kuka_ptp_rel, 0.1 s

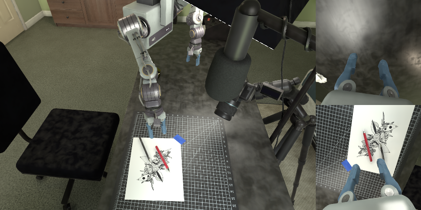R joints 140 42 -18 73 15 -34 -22, 415 -579 123, 27 -18 -95, -56 -83 0, 40. L joints 136 -7 53 111 35 -29 -69, 301 0 105, 0 0 -100, -99 11 0, 50. Torso joints 472. Base. Camera 684 -1010 770, -38 61 -70, 85 53 0

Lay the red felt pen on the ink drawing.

END
